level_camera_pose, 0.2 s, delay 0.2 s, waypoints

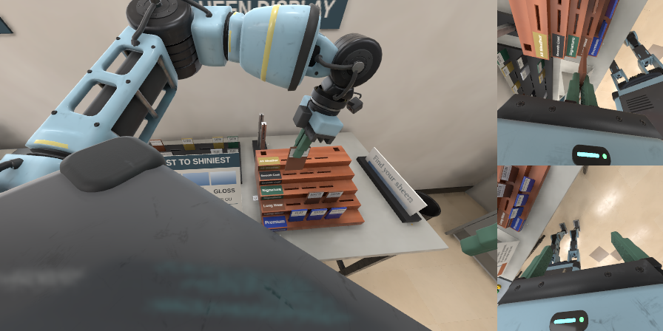R 362 245 42, 0 100 0, 84 0 -54, 110. L 125 287 316, -22 97 -2, 8 0 -100, 5. Base. Head 33 47. Camera 589, 0 73 68, 100 0 0
R591561260500600500584500446110 L531572329478597498508500400005 B500500500 E500500

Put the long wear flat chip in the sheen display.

R590561260 L539599326479598498507500400000
